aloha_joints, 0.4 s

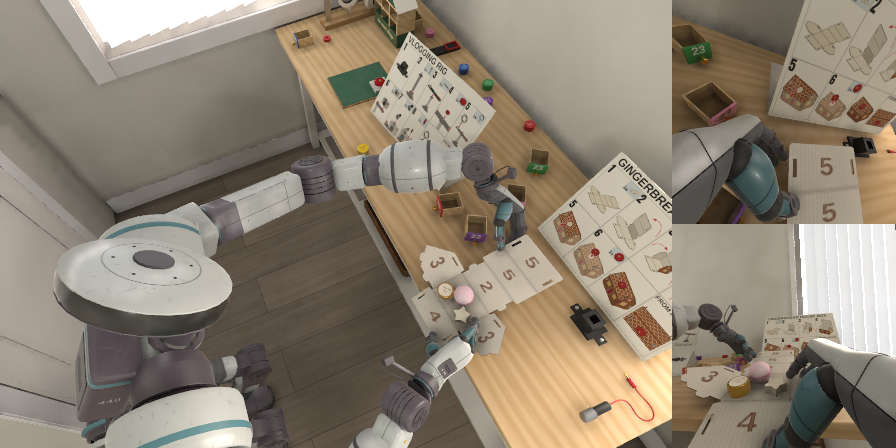R joints 42 35 -18 128 17 -40 58, 710 -113 787, 48 60 -64, 86 -16 49, 65, tips 21 0 153, 21 116 154, 8 54 93. L joints 102 25 -54 60 83 -71 59, 959 45 809, -31 -77 -55, -81 -8 58, 55, tips 22 -20 153, 30 -96 155, 6 -96 154. Torso joints 280. Base. Camera 392 -378 1915, 11 52 -85, 94 -34 -9
[1.788, 0.429, -0.937, 1.055, 1.457, -1.245, 1.029, 0.46, 0.022, -0.020, 0.153, 0.030, -0.096, 0.155, 0.006, -0.096, 0.154, 0.729, 0.619, -0.318, 2.231, 0.304, -0.705, 1.013, 0.55, 0.021, 0.000, 0.153, 0.021, 0.116, 0.154, 0.008, 0.054, 0.093, 0.280, 0.000, 0.000, 0.000]

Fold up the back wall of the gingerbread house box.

[1.789, 0.422, -0.937, 1.050, 1.453, -1.244, 1.032, 0.47, 0.022, -0.020, 0.153, 0.030, -0.096, 0.155, 0.006, -0.096, 0.154, 0.736, 0.619, -0.318, 2.237, 0.304, -0.716, 1.013, 0.56, 0.019, -0.003, 0.153, 0.022, 0.116, 0.155, 0.008, 0.054, 0.093, 0.280, 0.000, 0.000, 0.000]
